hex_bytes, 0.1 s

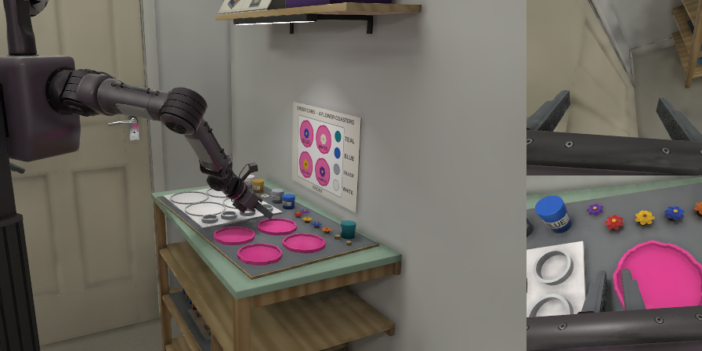R 12 550 1523, 68 66 32, 42 0 -91, 18. L -939 471 1905, 62 58 53, 33 42 -84, 110. Base. Camera 1389, 0 27 96, 100 0 0

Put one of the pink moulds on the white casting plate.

7EF809811800800800D5B800800800800800800000800800800
